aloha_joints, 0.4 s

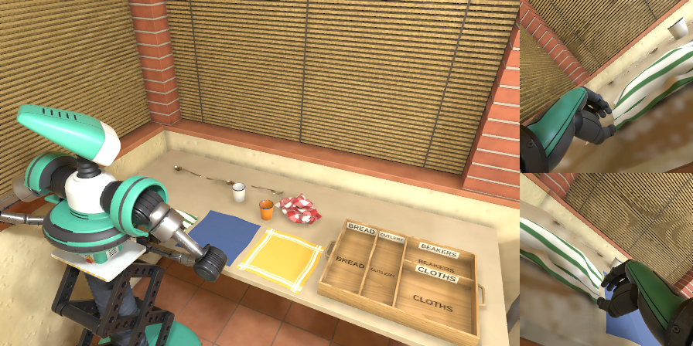R joints 17 48 -89 133 -60 -87 94, 293 -77 839, 58 0 -82, 82 0 58, 20, tips 15 29 124, 21 64 125, 4 64 125, -13 65 122, -28 67 109. L joints -58 46 -7 139 -74 -39 102, 292 229 838, 57 0 -82, -82 -1 -57, 21, tips 15 -29 124, 21 -65 125, 4 -65 125, -13 -66 121, -28 -68 109. Torso joints 283. Base. Camera -626 -960 1915, 76 37 -54, 44 -90 -1
[-1.012, 0.805, -0.127, 2.431, -1.297, -0.672, 1.782, 0.22, 0.015, -0.029, 0.124, 0.021, -0.065, 0.125, 0.004, -0.065, 0.125, -0.013, -0.066, 0.121, -0.028, -0.068, 0.109, 0.301, 0.833, -1.560, 2.329, -1.039, -1.526, 1.638, 0.21, 0.015, 0.029, 0.124, 0.021, 0.064, 0.125, 0.004, 0.064, 0.125, -0.013, 0.065, 0.122, -0.028, 0.067, 0.109, 0.283, 0.000, 0.000, 0.000]

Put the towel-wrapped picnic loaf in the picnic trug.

[-1.092, 0.918, 0.067, 2.475, -1.077, -0.659, 1.753, 0.38, 0.015, -0.019, 0.124, 0.021, -0.075, 0.125, 0.004, -0.075, 0.125, -0.013, -0.076, 0.121, -0.028, -0.077, 0.109, 0.342, 0.939, -1.497, 2.417, -0.909, -1.476, 1.624, 0.37, 0.015, 0.019, 0.124, 0.021, 0.074, 0.125, 0.004, 0.074, 0.125, -0.013, 0.075, 0.122, -0.028, 0.077, 0.109, 0.283, 0.000, 0.000, 0.000]
